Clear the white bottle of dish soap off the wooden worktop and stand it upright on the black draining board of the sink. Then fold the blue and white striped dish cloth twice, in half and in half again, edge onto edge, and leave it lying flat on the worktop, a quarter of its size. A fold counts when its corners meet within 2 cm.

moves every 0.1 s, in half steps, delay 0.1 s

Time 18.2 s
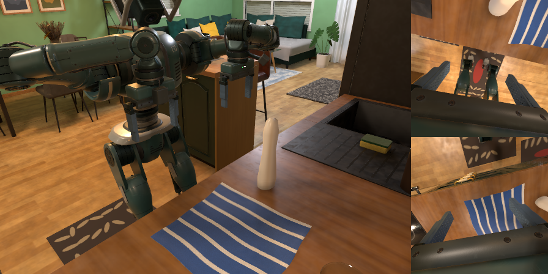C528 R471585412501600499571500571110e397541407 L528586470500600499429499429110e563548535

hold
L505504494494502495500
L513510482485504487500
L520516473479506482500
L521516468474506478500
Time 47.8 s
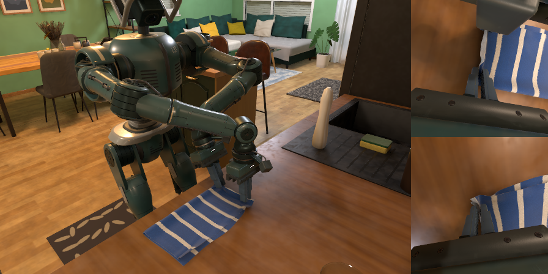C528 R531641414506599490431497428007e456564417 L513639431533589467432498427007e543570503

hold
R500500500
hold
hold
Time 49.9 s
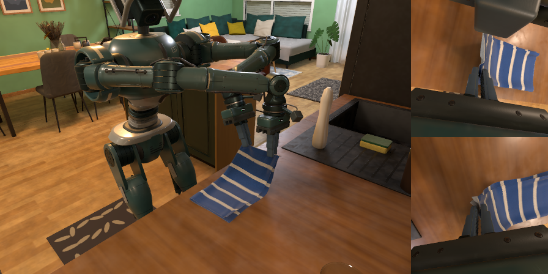C528 R553620438500599485430490430007e479558443 L536619454526588460429489430006e565558536

R472498474 L475496474
R456496455 L456494458
R446494448 L446494448
R446494448 L446496448498498499500
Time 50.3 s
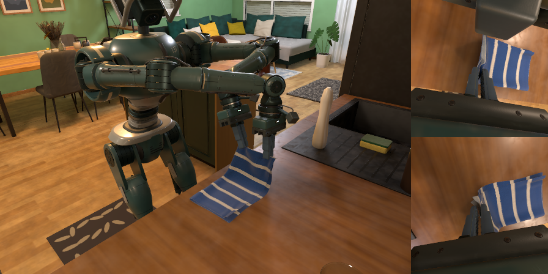C528 R547620432501599485430490430007e471555432 L530618448526588460429489430006e561558526

R448498449 L448498449
R450506450 L448504449
R452516454e457494461 L451516452
R456528458e462500467 L456526458
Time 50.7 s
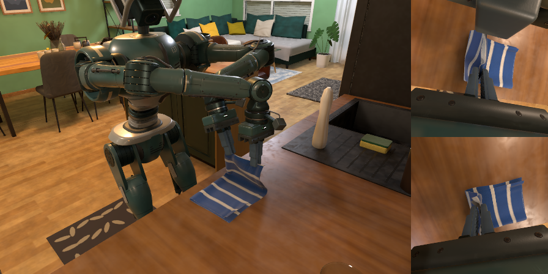C528 R536620421501599485430490430007e461553422 L518618437527588460430489429006e552560513

R463536463 L465536464
R466542465 L468542466
R468544466 L468544466
R468542469 L468542469
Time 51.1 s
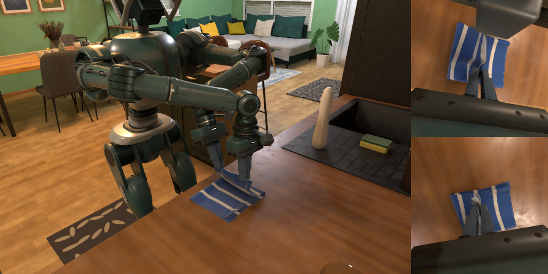C528 R527628413501599485430490429007e454556416 L510626429527588460430489429006e545565504

R471540471 L471538471
R478532476 L477530478
R488516489 L487516488
hold
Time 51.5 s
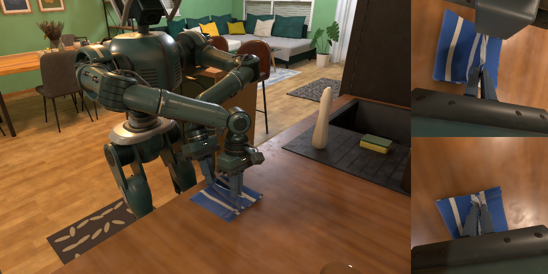C528 R522635407500599485430490429007e450559413 L505634423527588461430489429006e539569500

hold
hold
R493512490 L490510490
R484524481 L480522480500502497500
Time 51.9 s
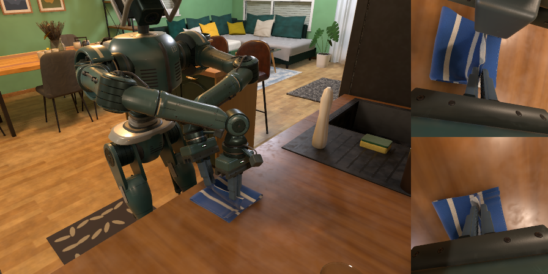C528 R522635408500599485430490429007e450559413 L504634423527588460430489429006e539569500

R478530479 L475528477
R481526481 L478524479
R490514490 L487514488
R496504495500500500507 L495504496500500500507
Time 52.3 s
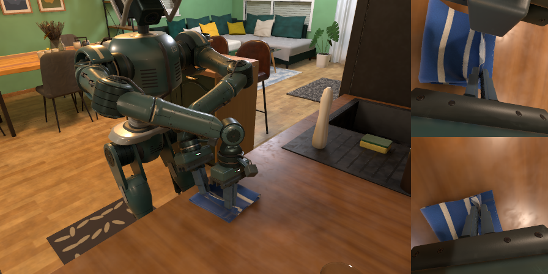C528 R518641403500599485430490429007e447561412 L500639418527588460430490430006e532572495

L498500499
R497500498502502501515 L498498496500500500516
R497498498
R498498496500500500518 L497500498500500500518
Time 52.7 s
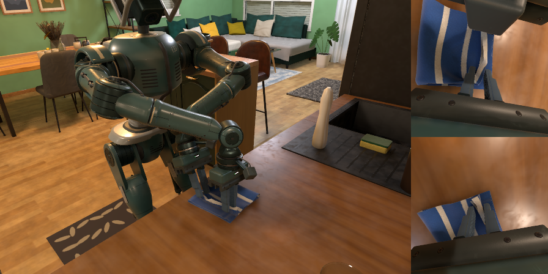C528 R517641403500599486429490430027e447562411 L499639418527588460430490430026e532572495

R498498496 L497498498
R495498496500500500518 L495498496500500500518
L495498496
R497500498 L497500498
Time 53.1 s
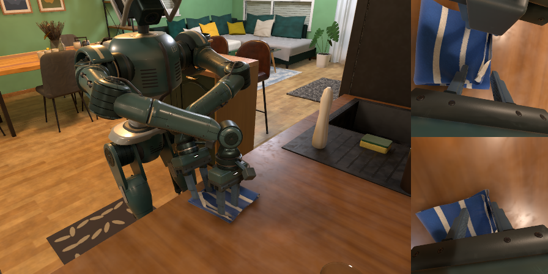C528 R517641402500599486430490430054e446561411 L498639417527588460430490430053e531572494

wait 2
L500500500
hold
R500496500500500500497 L500496500500500500497
R503486500 L502478501
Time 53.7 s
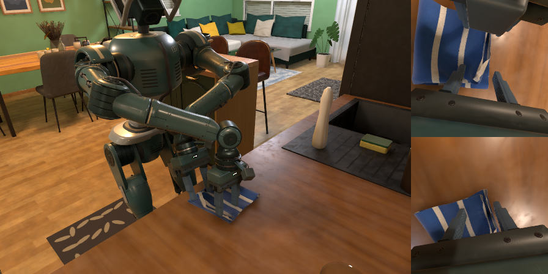C528 R516641402500599486430490430054e446561411 L498639417527588460430490430054e531572494

R504476501499500502487 L502460504499500502485
R509478502496500502500 L506464509498500503500
R514488501496500502483 L508480516496500505483
R517498500496500505500 L509494519496500505500
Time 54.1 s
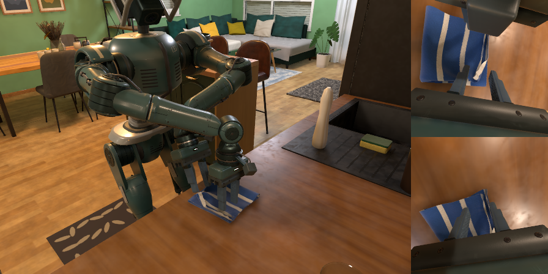C528 R518637402499599484430488430034e448559412 L499632418526587459430488430034e535569496

R516500502496500505483 L509500519496500505482
R516502502495498504500 L509504519496500505500
R514506501496500502491 L508512516498500503491
R512520501498500503500 L506532512
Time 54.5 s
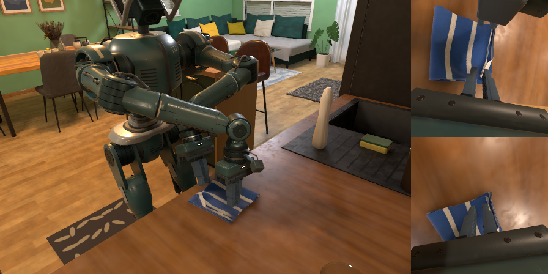C528 R521637402496598481430484430008e453560415 L501632422523587456430483430007e539569500

R507530500 L504548508499500502500
R503534500 L500546503
R500530500500500500508 L500536500500500500511
R498518496501500498500 L494520495
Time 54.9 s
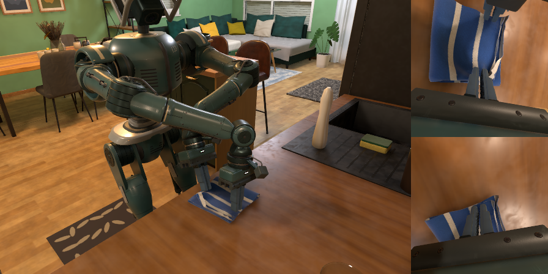C528 R522643402495598480431482430005e455564416 L502641424522587456430482430005e539574500

R495506494502500497516 L492506491502500497520
R492504494504500495500 L492502491
R492506494504500495510 L492504491505500496515
R492506491508500493500 L493504490509500494500
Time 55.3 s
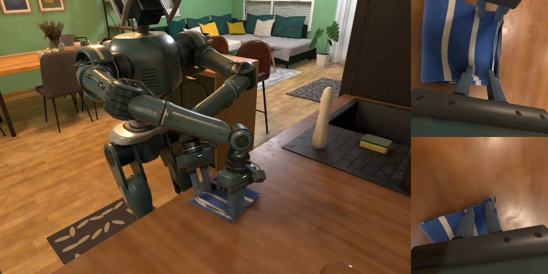C528 R521644401498598482430485430026e452564414 L500642422524587457430485430032e536574498

R493508492513500489510 L493506490513500489514
R492508491514500488500 L493506490512500487500
R492508494514500488500 L493506492512500487500
L496504495509500492500
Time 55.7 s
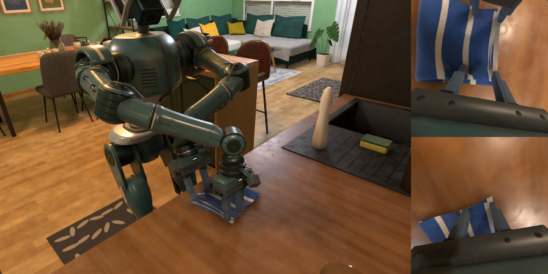C528 R520644400505599490430497429040e446566411 L498643420531588464429496429050e528574493

hold
R498504499500500500500
hold
hold
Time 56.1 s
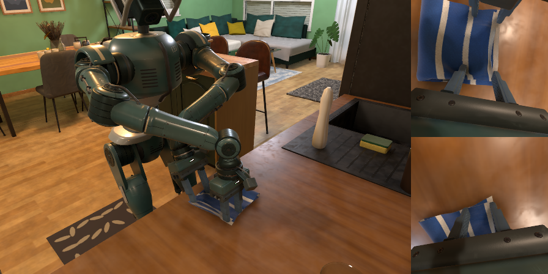C528 R520644399508599492429500429040e445566410 L497643420533588466429500429050e527573492

L500504500
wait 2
R498474499 L500474500
R498444499500500500504 L500442500502500501503
R498420499 L504422508
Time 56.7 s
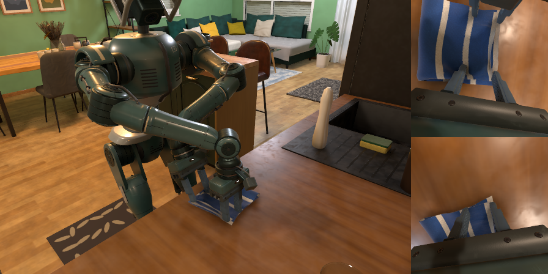C528 R520641399507599492429500429040e444563410 L497639419533588467429500429050e528570493

R498418503500500500513 L508420523500500500510
R498424503e490456500 L517428547
R495434504502500501518e492460501 L523440567500500500511
R494442505 L528450580
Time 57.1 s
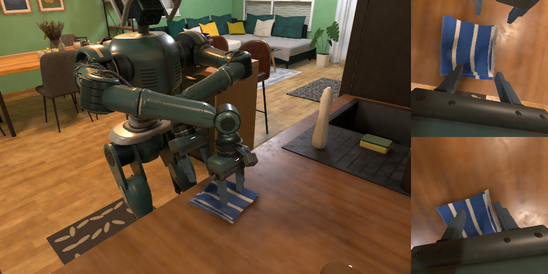C528 R519624399508599492429500429061e441554410 L500623427533588466429499430067e537560498

R495448506500500500515 L529458586503498500508
R496458505 L524466575
R496468505 L519474559e537488537
R496484502 L511486533500500500500
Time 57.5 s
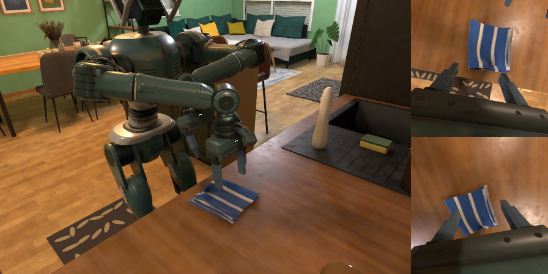C528 R518614401508599492429500429080e440549410 L505614443533588467429500429080e548555508

hold
L500502500
hold
hold
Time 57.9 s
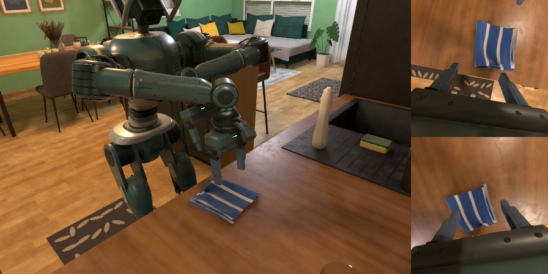C528 R518612401508599493429500429080e439549410 L506613446533588466429500429080e549555509

hold
hold
L500500500
hold
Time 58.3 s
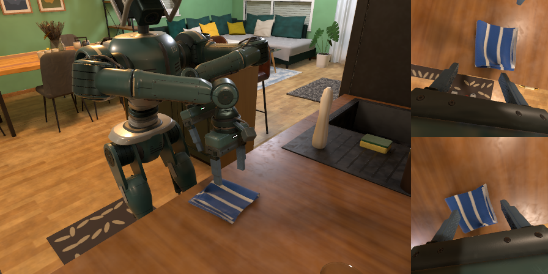C528 R518612401508599493429500429080e439549410 L506613446533588467429500429080e548555509

hold
hold
hold
hold
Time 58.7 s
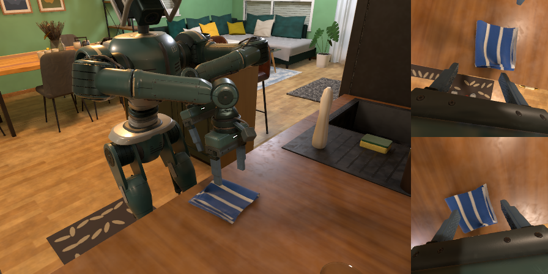C528 R518612401508599493429500429080e439549410 L506613446533588467429500429080e548555509

done
